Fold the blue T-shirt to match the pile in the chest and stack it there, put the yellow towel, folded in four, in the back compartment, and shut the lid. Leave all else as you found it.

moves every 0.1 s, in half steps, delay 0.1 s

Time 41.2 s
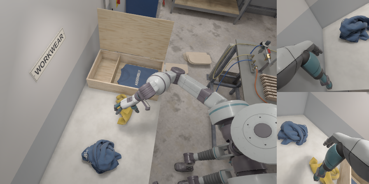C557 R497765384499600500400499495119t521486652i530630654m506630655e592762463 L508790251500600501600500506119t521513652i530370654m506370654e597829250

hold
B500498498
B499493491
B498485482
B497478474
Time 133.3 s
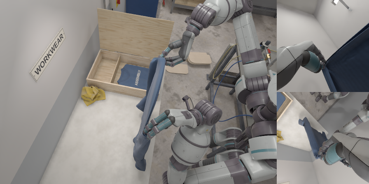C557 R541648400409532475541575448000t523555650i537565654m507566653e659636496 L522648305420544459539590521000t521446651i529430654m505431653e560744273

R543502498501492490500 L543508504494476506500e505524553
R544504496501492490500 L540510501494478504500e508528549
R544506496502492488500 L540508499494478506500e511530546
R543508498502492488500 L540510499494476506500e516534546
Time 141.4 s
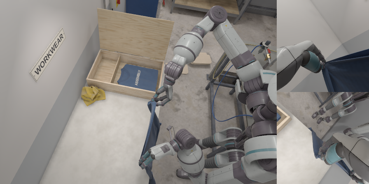C557 R538738389427564479568566468000t522555650i537565654m507566653e625653488 L519738295442574466565567535000t521445651i529430654m505432653e625804274

R473542505504502501500 L472540503508514490500e511502487
R483528505 L483526500505508493500
hold
Rt503526488
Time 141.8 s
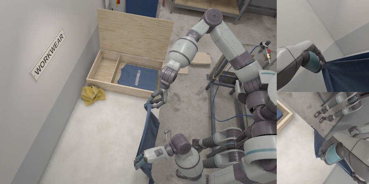C557 R533746390426564481567568469000t522555650i537565654m507566653e621655487 L514745295445579474572561533000t521445651i529430654m505432653e626805272

L502498501
hold
Rm500491496
R496500501t503526487 L496502499
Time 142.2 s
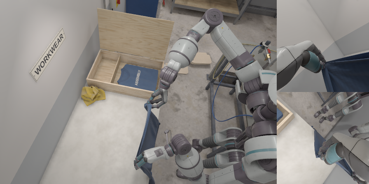C557 R534745390426564481567568469000t522555651i537565654m507566653e621655487 L515745296444579474572562533000t521445651i529430654m505432653e626805272

L496502501
hold
hold
hold
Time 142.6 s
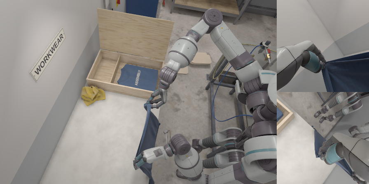C557 R533745390426564481567568469000t522555651i537565654m506566653e621655486 L514745296444579474572562533000t521445651i529430654m505432653e626804272

hold
hold
hold
R484514503501500503500 L485514501501506496500
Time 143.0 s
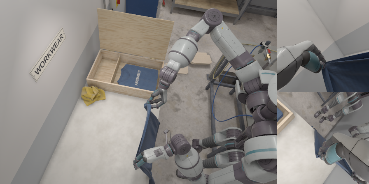C557 R533745390426564481567568469000t522555651i537565654m506566653e621655486 L514745296444579474572562533000t521445651i529430654m505432653e626805272

R468528506503500503500 L467528503503512492500
R460536505504502501500 L458536505503514491500
R458534505504502501500 L456534506503514491500
R460534505 L458532505503512491500
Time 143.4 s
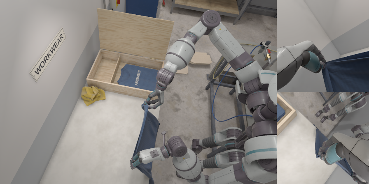C557 R527751392425564483566569470000t522555651i537565654m506566653e616658483 L508751297447582479577557528000t521445651i529430654m505432653e625804270

R464536507503502503500e472510482 L460532505503512492500e488492481
R464534507503502503500e473508480 L462534506503514492500
R462534506503502503500 L460534505503514491500
R462534506504502501500 L458534505503514491500
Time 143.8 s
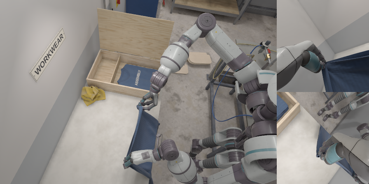C557 R518758393424563485564571471000t522555651i537565654m506566653e610661480 L499758299451586485583551521000t521445651i529430654m505432653e622802267

R461534508504502501500 L458534505503514492500
R461536508503502503500 L460534505503514492500
R461534508503502503500 L460534505503514491500
R462534506503502503500 L460532505503512491500
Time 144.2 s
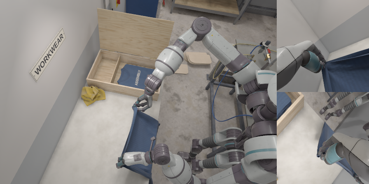C557 R510766395423562488563572472000t522555651i537565654m506566653e604665476 L490766300456589492588545514000t521445651i529430654m505432653e618800265

R462534506 L460532505503512492500
R462534506504502501500e474516476 L458532506503514492500
R459530507504502501500e475512474 L458530506503514491500
R456524506 L456524506504510495500
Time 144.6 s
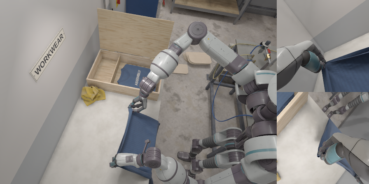C557 R501773396422562490562574473000t522555651i537565654m506566653e599669471 L482773302461592497592539506000t521445651i529430654m505432653e613797263

R457526508502502501500 L456526506
R454522510 L454522510500504500500
R452516511501500503500 L452514511
R452516511502500501500 L452518511500502500500
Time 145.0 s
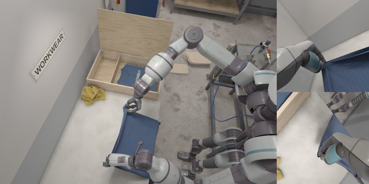C557 R491778398422562491561574473000t522555651i537565654m506566653e594675467 L472778304463593499593537502000t521445651i529430654m505432653e608794265

R452520509502502501500 L452520509500504500500
R451518508 L451518506
R452518509504500501500 L451516506500502500500
R452516511 L452518509501502498500
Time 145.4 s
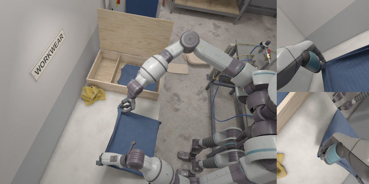C557 R481782400422562492561575474000t522555651i537565654m506566653e589681462 L462782306464593500593536500000t521445651i529430654m505432653e601791268

R452518509502502501500 L452516509500504500500
R452518509 L452518509500504500500
R453518507501502503500 L452518509
R451516508 L451518508502502501500
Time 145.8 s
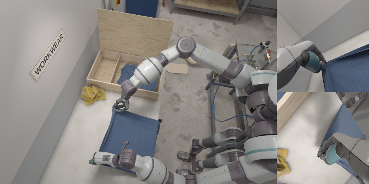C557 R471786402422562494561575474000t522555651i537565654m506566653e585687456 L451786308465594501594535498000t521445651i529430654m505432653e595787271

R452518509502500501500e476524464 L451518508502504501500
R452520511504500501500 L452518509500504500500
R452518509 L453518507
R452516509502502501500 L451514508500502500500
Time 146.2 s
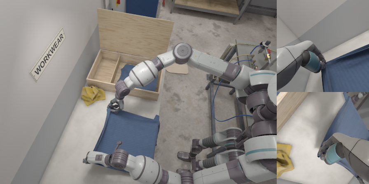C557 R460790404421561495561576475000t522555651i537565654m506566653e580694448 L441790310466594502594534496000t521445651i529430654m505432653e588782274

R455514508 L455514508500504500500
R471512505 L473510503
R490504503501502503500 L492504499
hold
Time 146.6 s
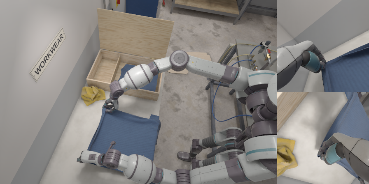C557 R452793405422562495561575475000t522555651i537565654m506566653e577699442 L433793312466594503594534494000t521445651i529430654m505432653e583778276

R502496501
hold
hold
R498502499
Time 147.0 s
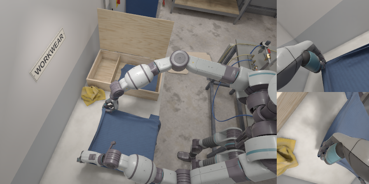C557 R453792405421561496560576475000t522555651i537565654m506566653e577699442 L434792312466594503594534494000t521445651i529430654m505432653e584779276

R500502500
hold
hold
L500500500
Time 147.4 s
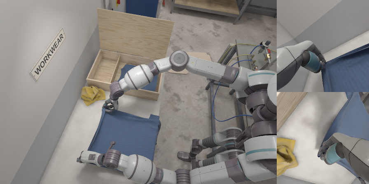C557 R453793405421561496560576475000t522555651i537565654m506566653e577699442 L433792312466594503594534494000t521445651i529430654m505432653e584779276

hold
hold
hold
hold
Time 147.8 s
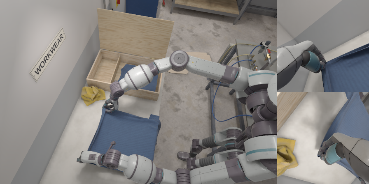C557 R453793405421561496560576475000t522555651i537565654m506566653e577699442 L433792312466594503594534494000t521445651i529430654m505432653e584779276

B502500500
B511500500
B526500500
B541500499
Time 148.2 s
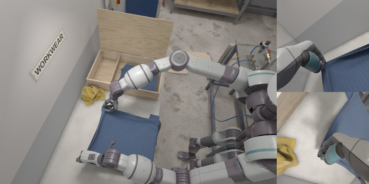C557 R450791406420560496559577475000t522555651i537565654m506566653e573698443 L430790312465594503593535494000t521445651i529430654m505432653e579779277

B552500499
B557500499
B557500500
B551500500
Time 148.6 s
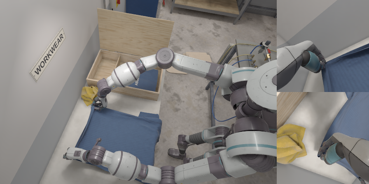C557 R424794412421561496560576475000t522555651i537565654m506566653e550699448 L405793318466594503594534494000t521445651i529430654m505432653e556779282

B540500499
B525500499
hold
hold
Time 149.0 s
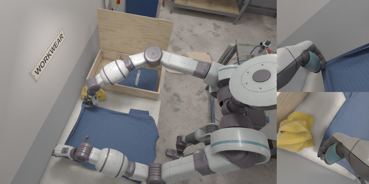C557 R412794414421561496560576475000t522555651i537565654m506566653e538699450 L393794321467594503594534493000t521445651i529430654m505432653e544778284

hold
hold
hold
hold
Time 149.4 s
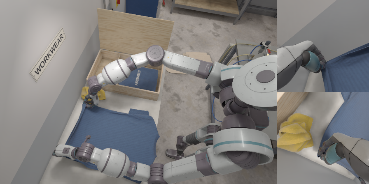C557 R415791414421561496559576475000t522555651i537565654m506566653e539698450 L395791320465594503594535494000t521445651i529430654m505432653e545778284

hold
hold
hold
hold
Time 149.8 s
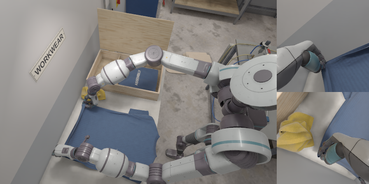C557 R414792414421561496560576475000t522555651i537565654m506566653e539698450 L394792321466594503594534493000t521445651i529430654m505432653e544779284

R498500499 L500500500
hold
hold
hold
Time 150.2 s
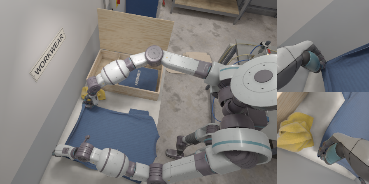C557 R414792414421561496560576475000t522555651i537565654m506566653e539699450 L394792321466594503594534493000t521445651i529430654m505432653e544779284

R502498501
L500498500
hold
hold
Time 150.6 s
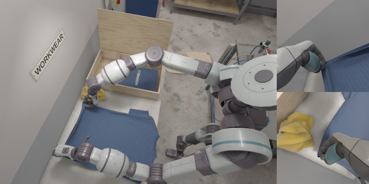C557 R414792414421561496560576475000t522555651i537565654m506566653e539698450 L394792321466594503594534493000t521445651i529430654m505432653e544778284

hold
hold
R500510500501500498500 L501512498501500509500
R500522500503500497500 L501528496500500517500
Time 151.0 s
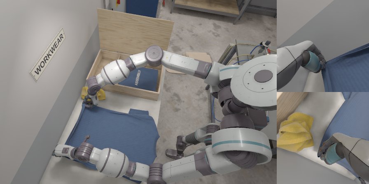C557 R414793414421561497560576475000t522555651i537565654m506566653e539699449 L394792321464593503593537494000t521445651i529430654m505432653e545779284

R501532498503502497500 L501540496500500519500
R498526499503502497500 L499534497501498522500
R500524500503502497500 L499532497501498522500
R503528499501500496500 L501534498502500520500
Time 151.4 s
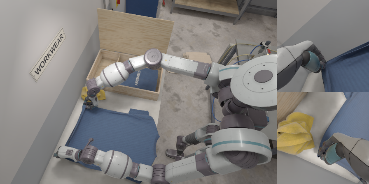C557 R414799414423563499562575476000t522555651i537565654m506566653e537703446 L394800320450587503587550495000t521445651i529430654m505432653e552786284

L501522498500500513500
R499502502
hold
R502504501 L503502499500500500500
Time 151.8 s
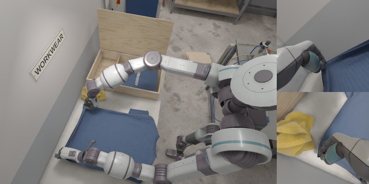C557 R414801414423564499562575476000t522555651i537565654m506566653e537704445 L393802319446584503584555495000t521445651i529430654m505432653e555788285

hold
L498500499
R500496500
R499496502
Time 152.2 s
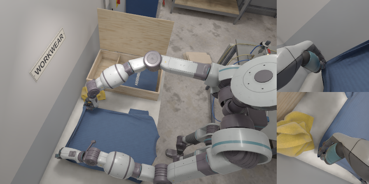C557 R414801414423564499562574476000t522555651i537565654m506566653e537704445 L393802319446584503584554495000t521445651i529430654m505432653e555788285

hold
hold
hold
B501500500
B509500500
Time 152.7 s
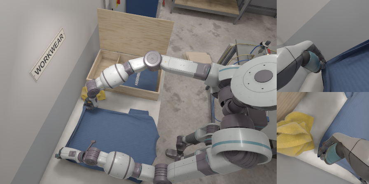C557 R414801414423564499562574476000t522555651i537565654m506566653e537704445 L393802319446584503584554495000t521445651i529430654m505432653e555788285

R500500500 B521500500
R495504502501500498500 B531500500
B530500500
B518500500
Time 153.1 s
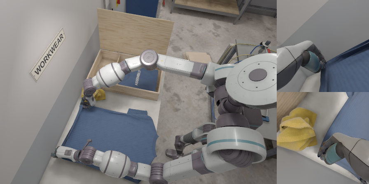C557 R403801416424565499563574476000t522555651i537565654m506566653e527704446 L383803322446584503584554495000t521445651i529430654m505432653e544788287

hold
hold
hold
hold
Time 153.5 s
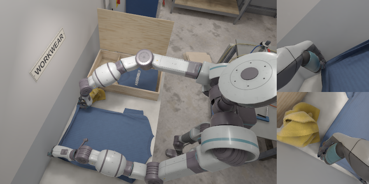C557 R403799416423564499562575477000t522555651i537565654m506566653e525704447 L383800322445583503583555495000t521445651i529430654m505432653e543787288

hold
hold
hold
hold
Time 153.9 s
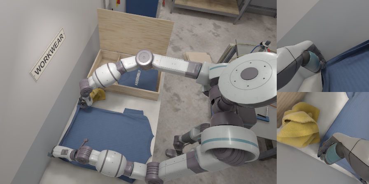C557 R401801417424565499563574476000t522555651i537565654m506566653e525704447 L381803322446584503584554495000t521445651i529430654m505432653e543788288

hold
R500498500 L502498501
R496504501 L496504501
R496514501 L494516500499500502500
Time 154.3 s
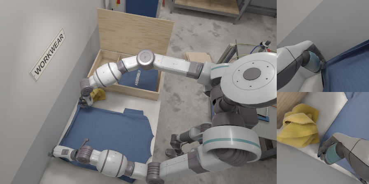C557 R402800417424564499563574476000t522555651i537565654m506566653e525704447 L382802322446584503584554495000t521445651i529430654m505432653e543788288

R500524500503502499500 L496526499
R503528499 L499532497501500503500
R499526496503500499500 L499530497502500505500
R498526499503502499500 L499534497
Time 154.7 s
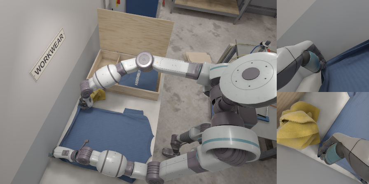C557 R402806416424565500563574477000t522555651i537565654m506566653e525708443 L381808322444583504582556495000t521445651i529430654m505432653e544789289

R500530500503502499500 L498534499499500502500
R499518502 L496520499499500502500
hold
R500498500
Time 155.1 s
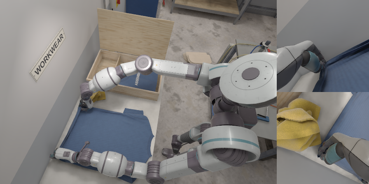C557 R402810416424566502564574477000t522555651i537565654m506566653e524711441 L380813322443582504582557495000t521445651i529430654m505432653e544789290

hold
hold
hold
hold
